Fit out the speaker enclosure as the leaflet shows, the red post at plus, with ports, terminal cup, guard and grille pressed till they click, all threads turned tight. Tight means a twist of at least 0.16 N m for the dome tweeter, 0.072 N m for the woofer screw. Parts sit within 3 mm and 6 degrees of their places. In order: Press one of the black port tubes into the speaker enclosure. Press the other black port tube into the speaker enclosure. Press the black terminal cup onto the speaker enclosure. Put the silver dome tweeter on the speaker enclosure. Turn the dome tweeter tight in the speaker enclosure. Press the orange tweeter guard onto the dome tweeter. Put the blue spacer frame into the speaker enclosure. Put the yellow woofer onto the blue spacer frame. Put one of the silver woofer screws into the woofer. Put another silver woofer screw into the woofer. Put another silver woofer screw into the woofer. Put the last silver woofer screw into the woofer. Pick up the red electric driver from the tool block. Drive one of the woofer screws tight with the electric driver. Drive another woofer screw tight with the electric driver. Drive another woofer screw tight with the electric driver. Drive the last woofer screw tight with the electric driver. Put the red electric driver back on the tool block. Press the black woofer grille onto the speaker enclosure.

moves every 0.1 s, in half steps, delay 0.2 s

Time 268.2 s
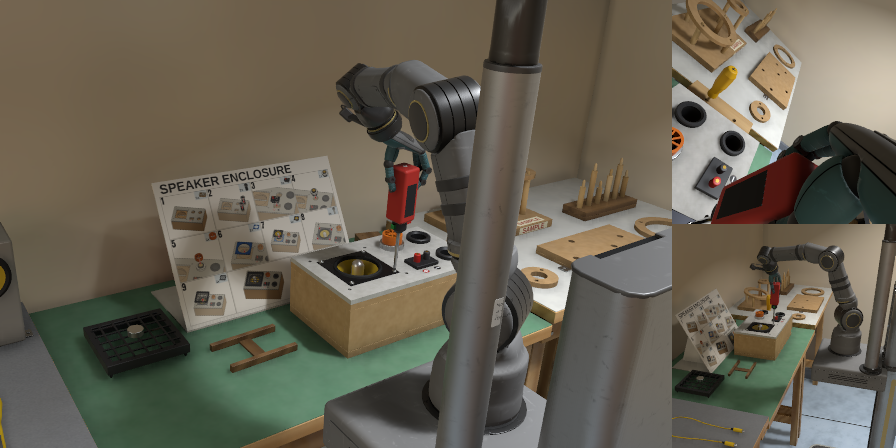C522 R537605558502600498593499536035t503512603i520558605m507562605e539551473

R500496503500488500500
R500494503500474500500
R500494503500464500500
R500494503499458502500
R502494504500454500500t516529492i498489497m498485495
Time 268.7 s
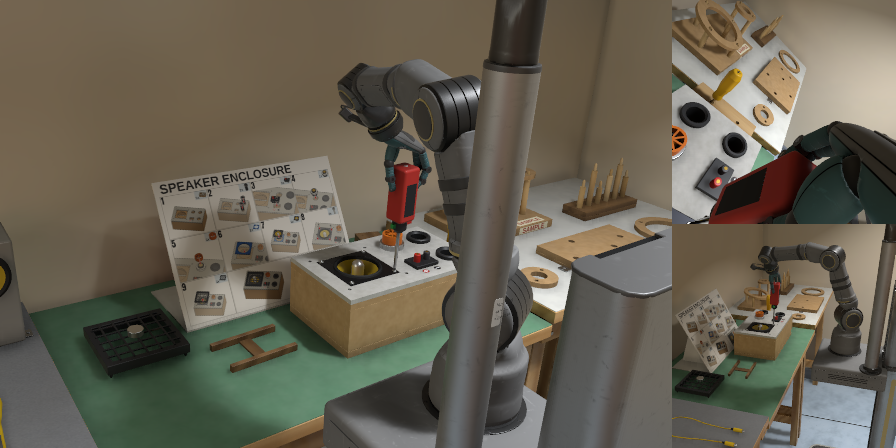C522 R537604558502600498588499548036t509512604i520559605m506562605e543550471

R502494504500456500500
R500494503500458500500t511529492m499487496
R500494503500462500500
R500492503500466500500
R500490503502476501500t503528493i499487497m500490496
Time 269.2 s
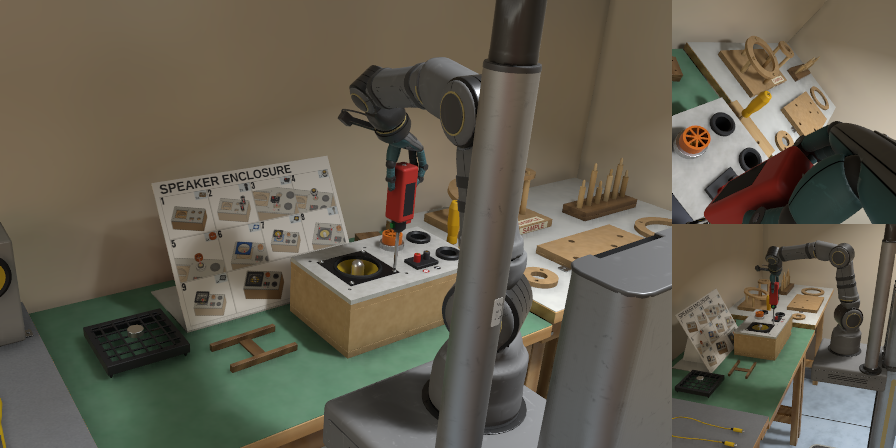C522 R537604558502600498570500571036t520512604i519560605m504560605e551547467

Rt500527493
R500488500t497526493
hold
Rt494526494i500486497
hold
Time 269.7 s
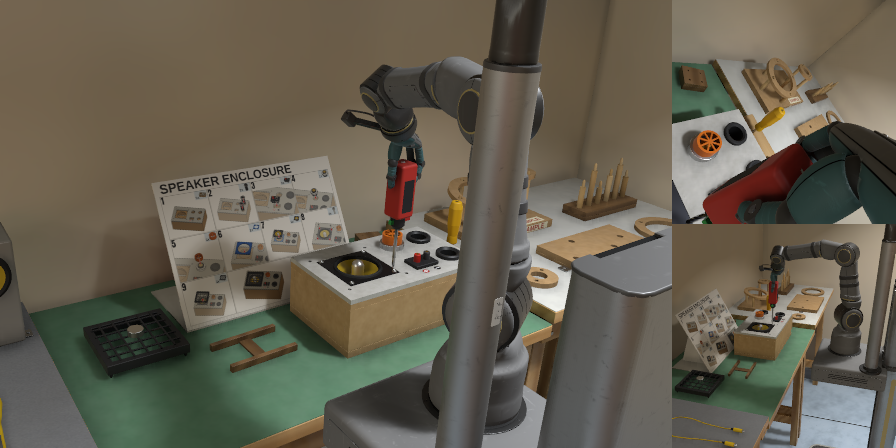C522 R537603558502600499560499580034t524513604i518562606m504559605e554547465

Rt493526494
hold
R503486508500502500500t494526493
R511462521499504502500
R525438541500508503500
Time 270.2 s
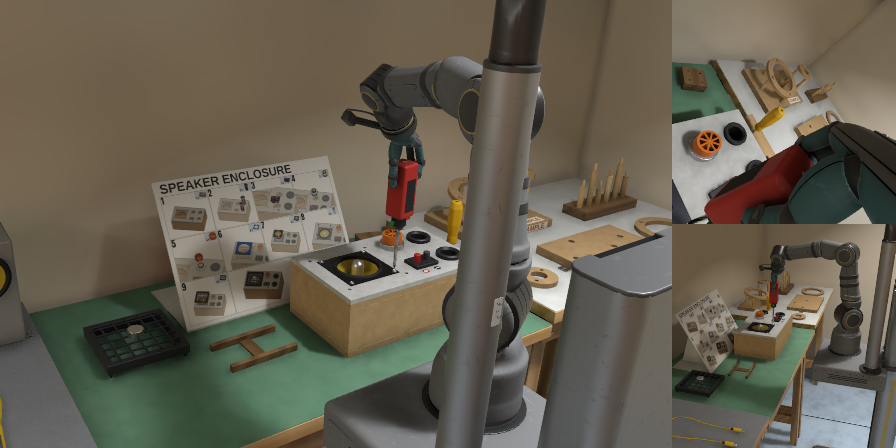C522 R537603558502600499560499580036t518513605i519562606m504561605e554547465

R542426561502514504500
R560438580503518503500t498526493i500487497m500487496
R576464593503522503500
R589490599502524501500
R597508599502526501500
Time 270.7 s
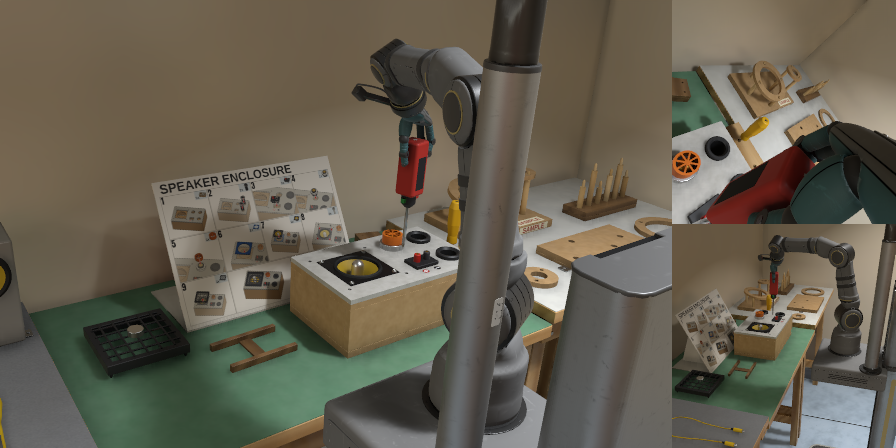C522 R544592568500600499567500575036t513513604i519561606m505562605e546549473

R604520591500526500500
R609526585501526498500
R611534576501524498500
R611544571501524498500
R605560560501522498500
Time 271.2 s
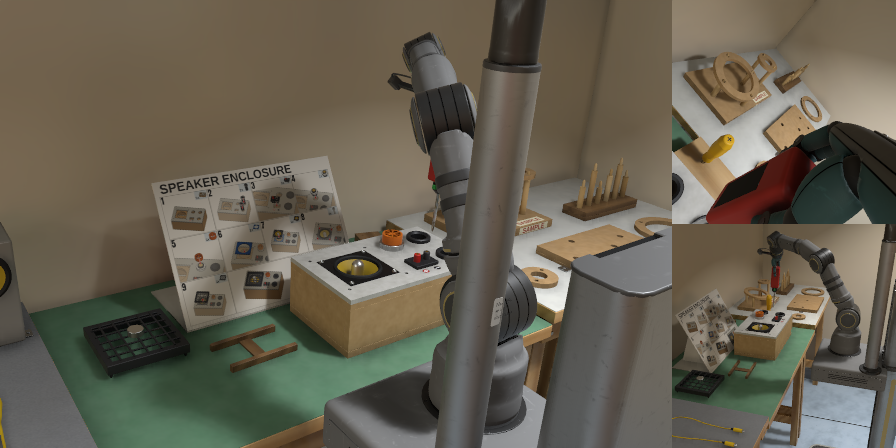C522 R566595589500600499580500560036t511513604i520561606m505562605e542560494

R594580548498520496500
R573588532497514497500
R549586519497510497500
R529564509
R513536503
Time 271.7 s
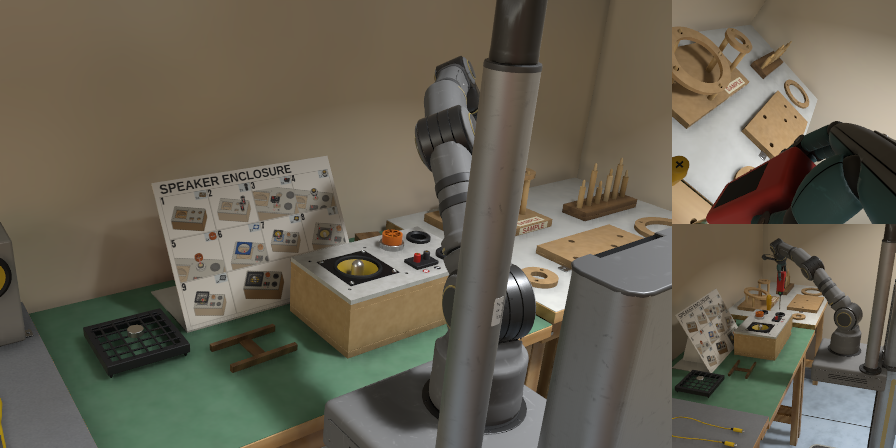C522 R583609598501600498587500550036t511513604i520561606m505562605e547570507

hold
Rt503526494
R498498499
hold
hold
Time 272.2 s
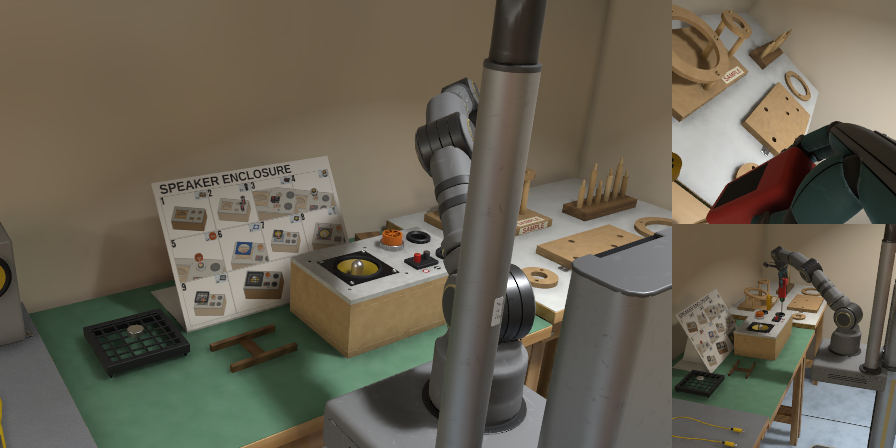C522 R586615599502600498587500549036t511513604i520561606m505562605e547572508

R501504496500502497500
R502512491501504496500
R501524493
R500532494
R500540497
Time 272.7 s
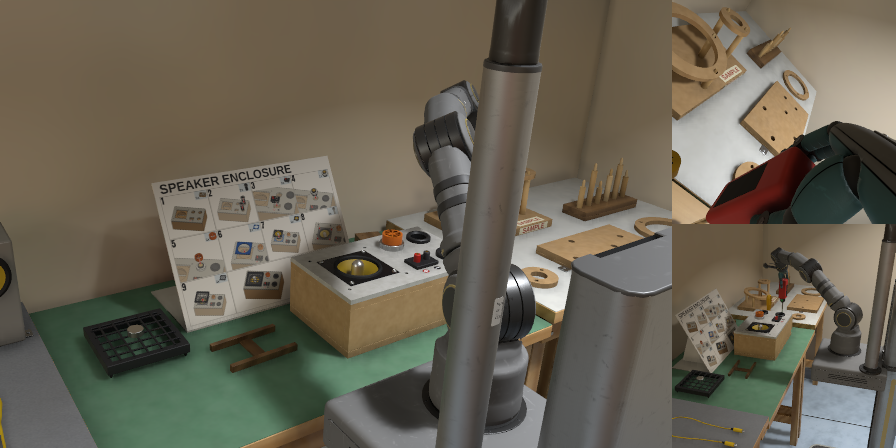C522 R586618598504600498588498547036t512512604i520561606m505562605e545571507

R500546500
R500554500
R500560500
R501556498
R500546497
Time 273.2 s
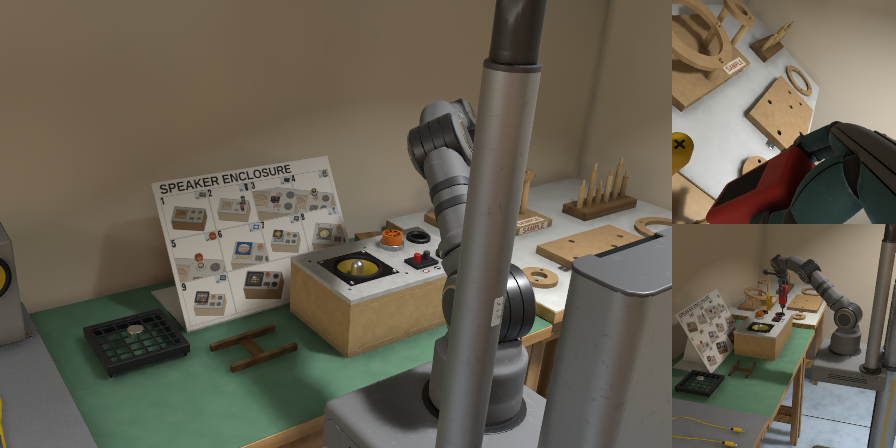C522 R586627598504600498588498547036t512512604i520561606m505562605e543573508

R500528500
hold
hold
hold
hold
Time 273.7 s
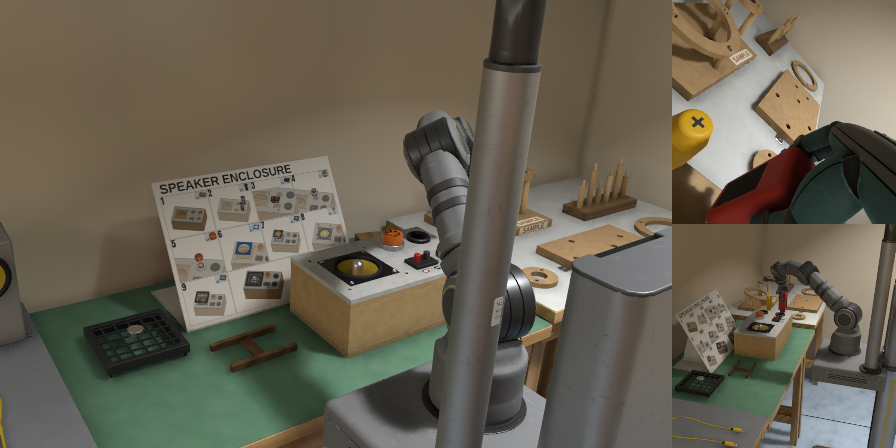C522 R586634598504600498588498547036t512512604i520561606m505562605e542574509

R498500499t501514498i499494499m500493498
Rt499500500i500499500m500499500
Rt500499500i500501500m500501500
R500500500t500499500i500502500m500502500
Rt500499500i500503500m500503500
Rt500498500i500503500m500503500
Rt501494500i500509500m500508500
R500500500t501491500i500513500m500512500
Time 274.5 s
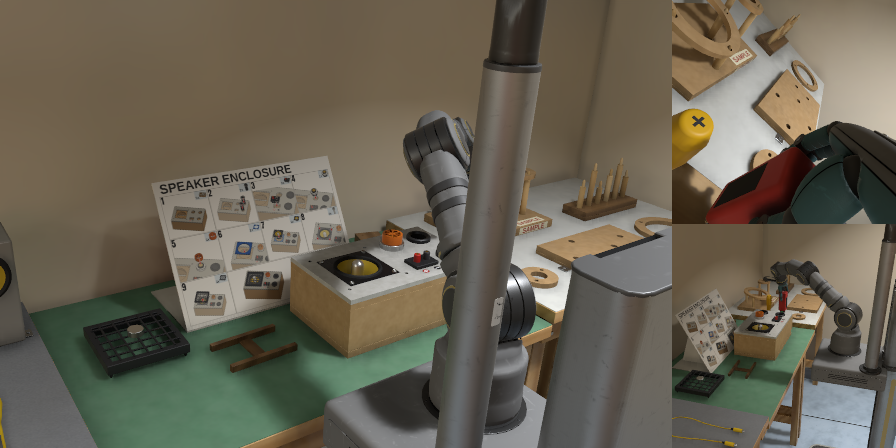C522 R586634598504600498588498547043t512509605i520564606m505565606e542574509

Rt501494500m500509500
hold
hold
hold
R500468500
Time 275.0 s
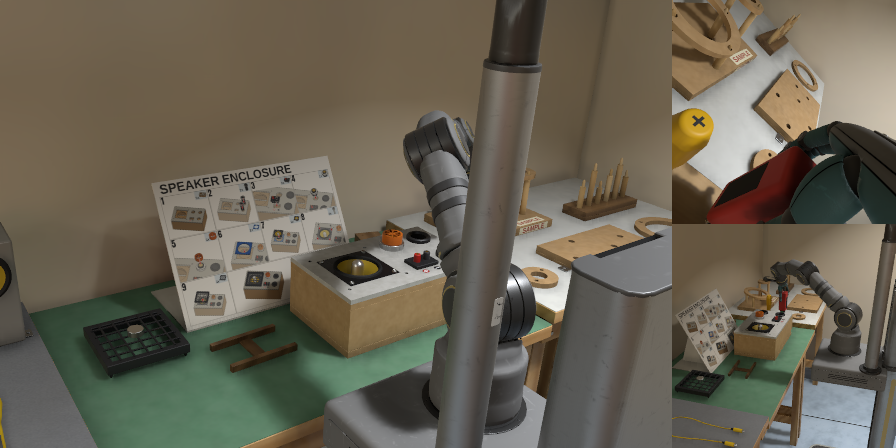C522 R586634598504600498588498547062t513502605i520577606m505576606e542574509

R498436499
R488406495502496501500
R472398486502492504500t500502500i500499500m500497500
R437418472503482505500t500505500i500494500m500495500
R404450458502472507500i500491500e468440427
R378486448500466506500t500504500m500495500
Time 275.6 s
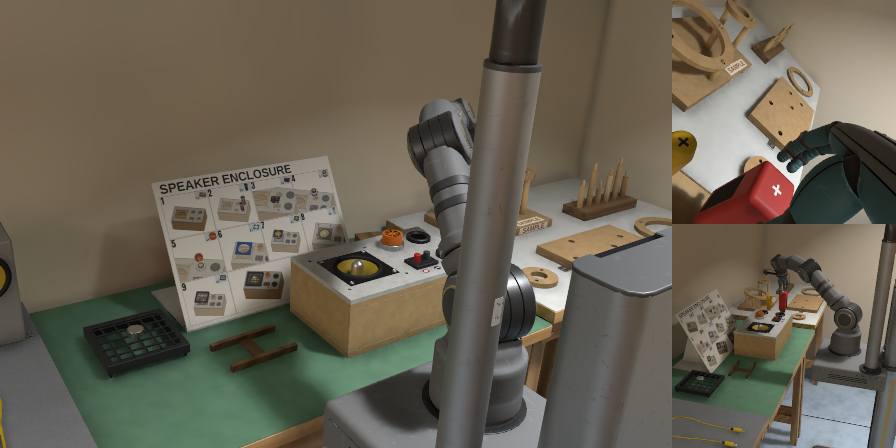C522 R582618596502600499586498551058t513503605i520575606m505574606e543568504

R369512446500462503500t500504500i500497500m500495500
R367528445499462502500t500504500i500498500
R367534445500462500500t500501500i500500499m500499500
R369536443500462500500t500506500i500496499m500496499
R369538443500462500500t500502500i500500499m500500499
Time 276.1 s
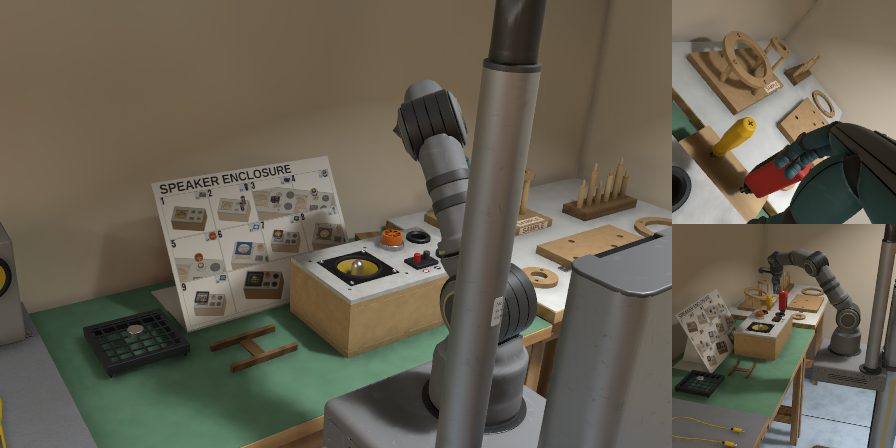C522 R559619586500600500573500569046t513509605i520568606m505568606e536558488

R370538445499462502500t500506499i500497500m500497499
R369538446497464500500t500499500i500501501m500502501
R369536446497464500500t500499500m500501501
R367536445500462500500i500502500
R367536445500462500500
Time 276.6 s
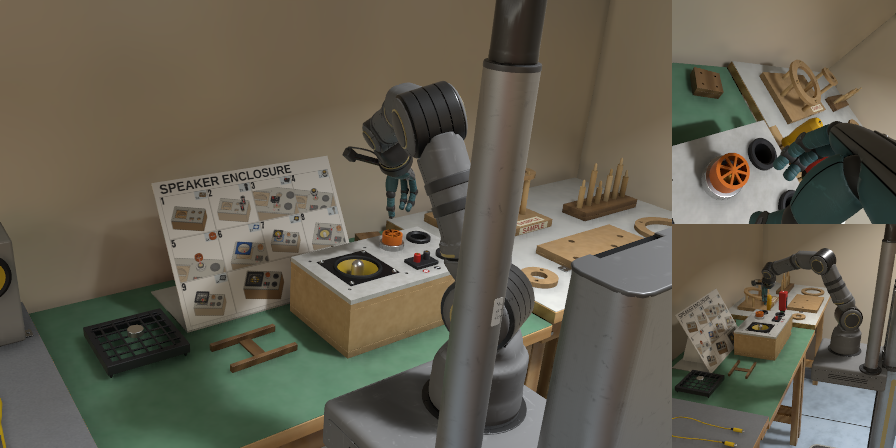C522 R532627575500600500552500585041t513513604i520566605m505567605e533554477

R369538446500462500500
R369538446499462502500
R369538446499462502500
R369538446499462502500
R369536446500462500500
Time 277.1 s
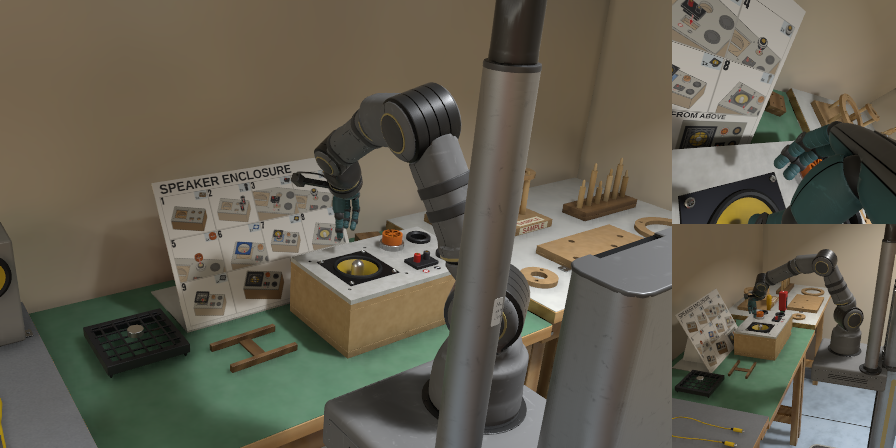C522 R502635563500600500525500597043t513512604i520568605m505567606e529555473

R369536446500462500500
R367536445500462500500
R369538446499464502500
R369538446499464502500
R369538446499462502500
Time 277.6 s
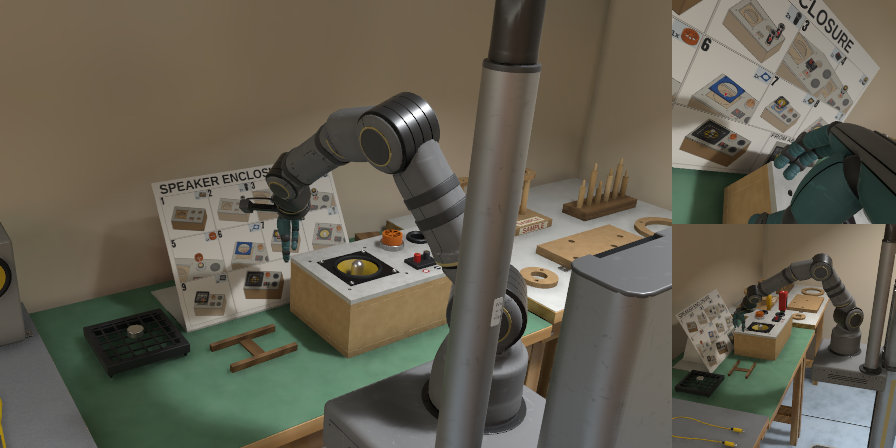C522 R478642553501600500501500600043t513511604i520568605m505567606e520559471

R369536446499462502500
R369536446500462503500
R372538446502462501500
R372540446502462501500
R372542446500462500500
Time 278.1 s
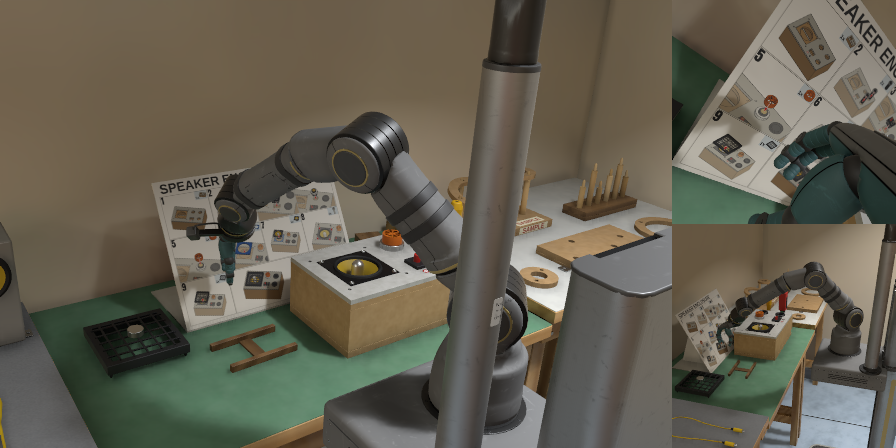C522 R450649542500600500475500597043t513511604i520568605m505567606e511567471

R373546447499464502500
R376548450499464502500
R392544456499468502500
R413536466499474502500
R446522479
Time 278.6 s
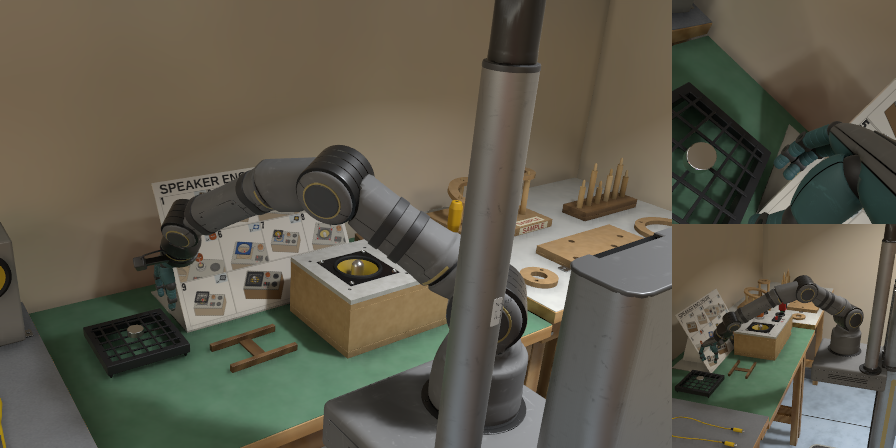C522 R424659531501600500451500587043t513511604i520568605m505567606e501582474

R474510490500492503500
hold
hold
hold
hold
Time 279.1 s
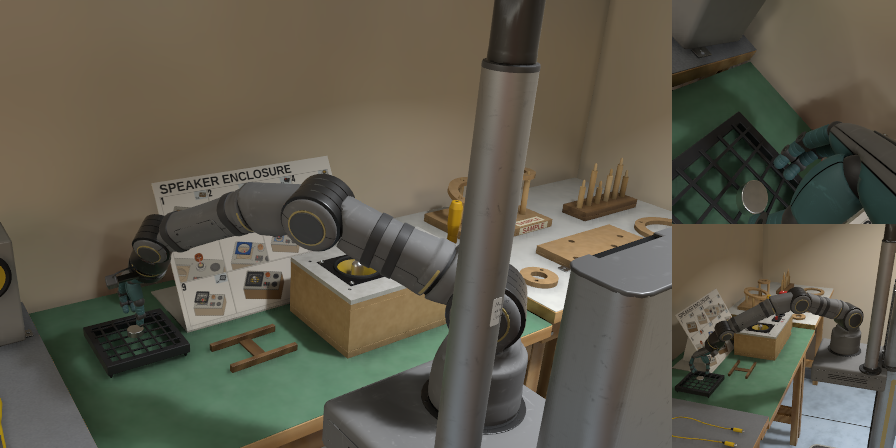C522 R415663527500600500443500582043t513511604i520568605m505567606e499588475

hold
R503498503
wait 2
R500514506
R499532510
R499544510
R500546506t500503500i500497500m500497499
R500532503t500505500i500495500m500495499
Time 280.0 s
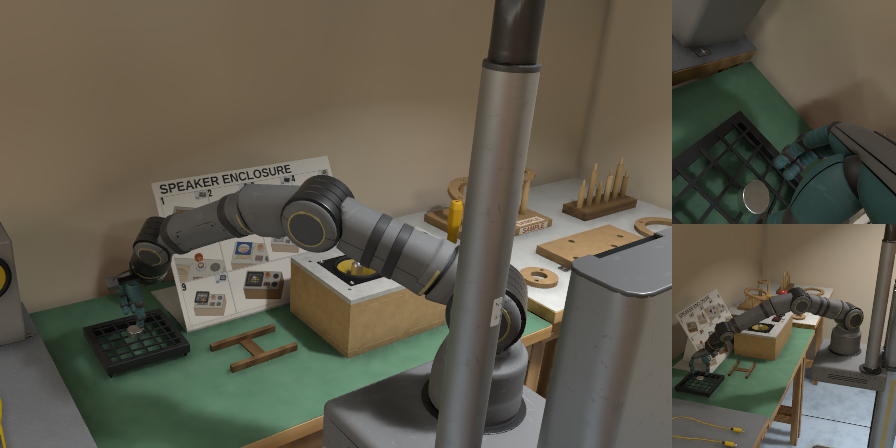C522 R415666528500600500443500582043t513511604i520568605m505567606e498591476

R502520501t500505500m500495500
Rt500502500i500499500m500499500
Rt500509498i500496499m500496499
Rt500504500i500495500m500496500
Rt500504500m500496500
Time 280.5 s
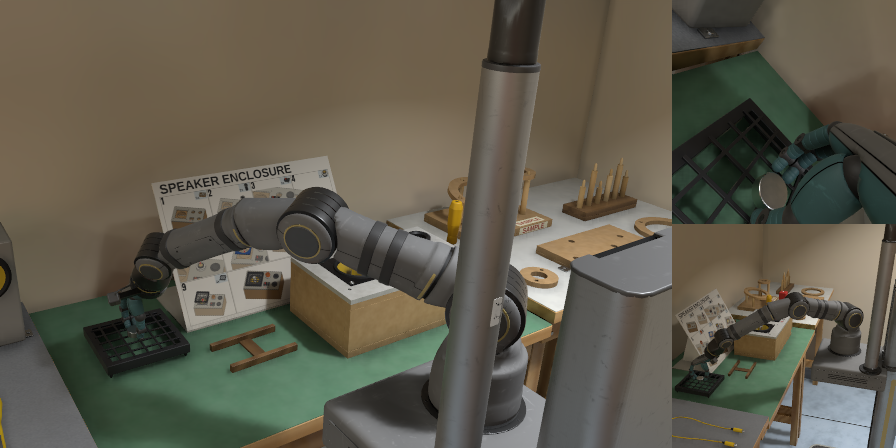C522 R414671528500600500443500582035t513516605i520564605m505563605e497594476

Rt500497501i500496501m500496501
Ri500496500m500496500
Ri500495500m500495500
Ri500494500m500495500
Rt500499500i500499500m500495500
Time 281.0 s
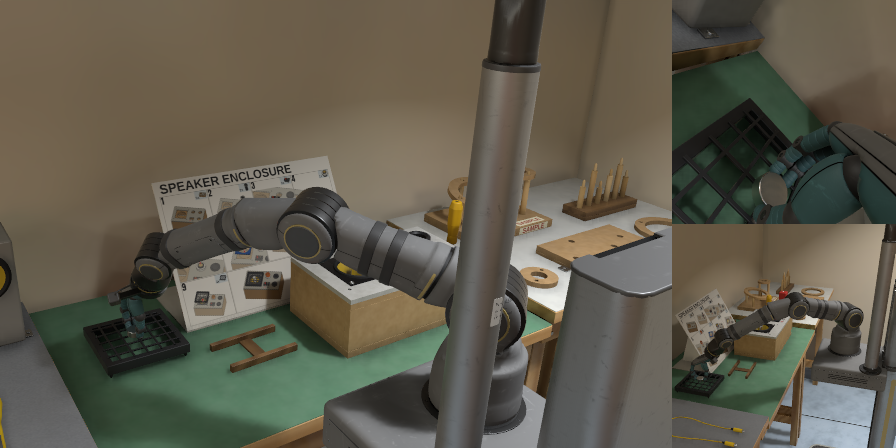C522 R414671528500600500443500582026t513518605i520557606m505556605e497594476

Rt500504499i500498499m500499499
Rt501514497i499495498m500497498
Rt502523494i499491497m500493496
Rt502525493i498489497m500490496
Rt502523493i498488496
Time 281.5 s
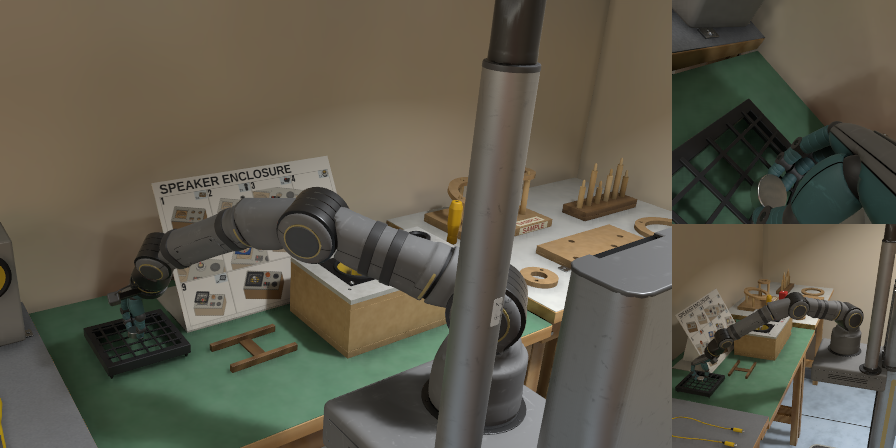C522 R414671528500600500443500582022t513519604i520555605m505553605e497594476

hold
Rm499489495
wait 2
R503470503
R503436503
R508396507
R513374509
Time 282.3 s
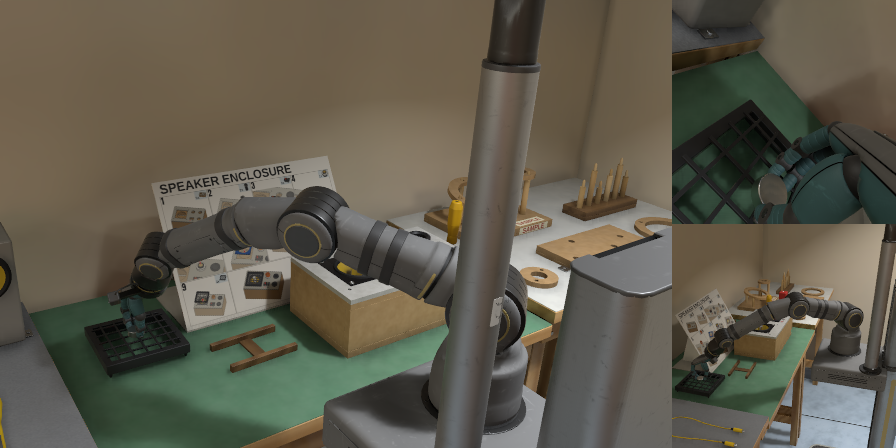C522 R415666528500600500443500582021t513520604i520555605m504553605e498592476

R516360512
R519358512
R519356512
R519358514
R526364525
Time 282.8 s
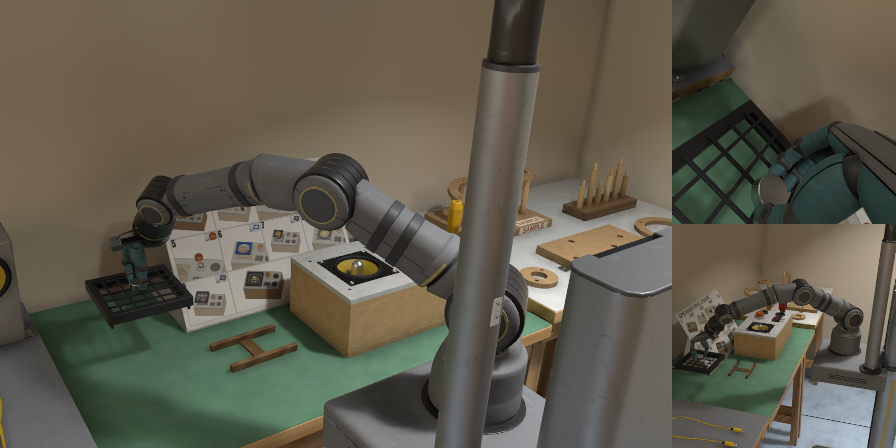C522 R417641530500600500443500582021t513520604i520555605m504553605e504578476

R538378539
R560406558
R583436573
R603468580
R614488579
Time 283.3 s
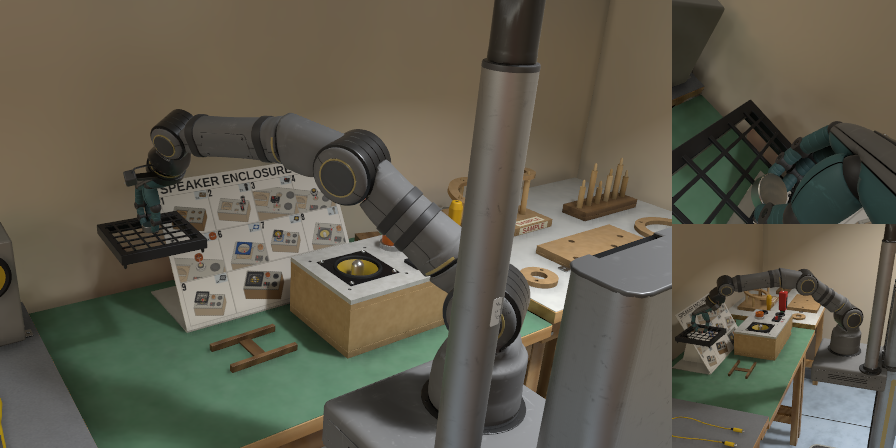C522 R426618538500600500443500582021t513520604i520555605m504553605e512570479

R623502576
R625510570
R627514564
R628518557
R631522551
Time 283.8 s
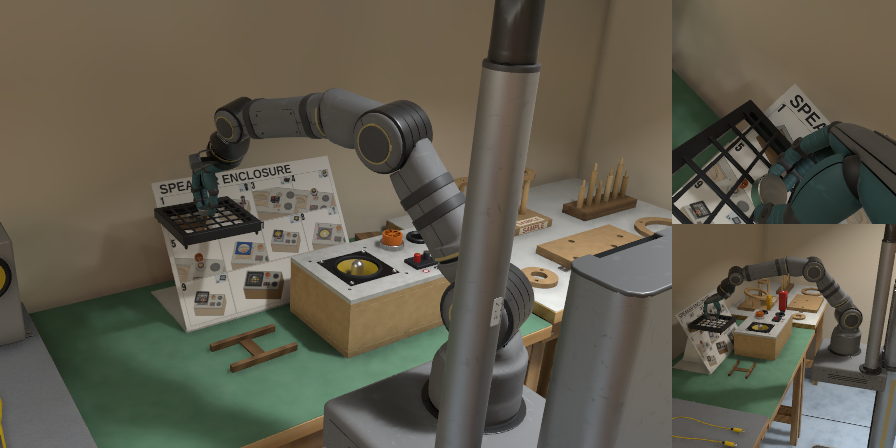C522 R450618553500600500443500582021t513520604i520555605m504553605e525560482

R633524545498498499500
R636524537
R637524529
R637526519500500500500
R638526512
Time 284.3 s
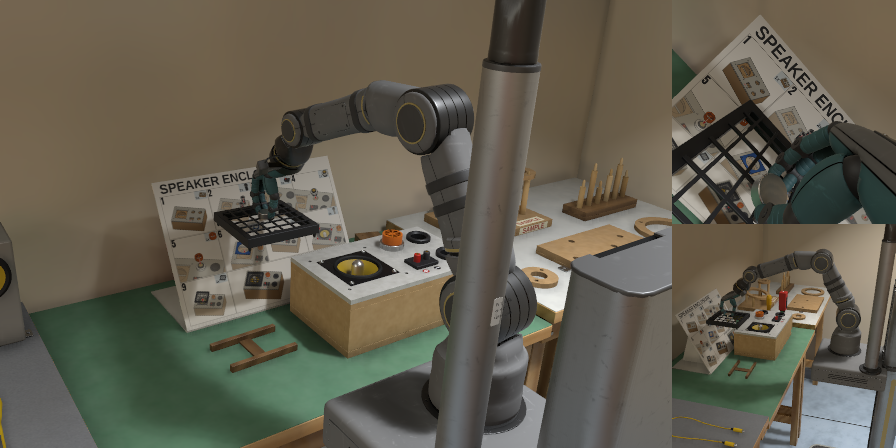C522 R480624563500600500442500581021t513520604i520555605m504553605e539554482

R638528504
R637530495
R635532488
R626536483500498500500
R597544487
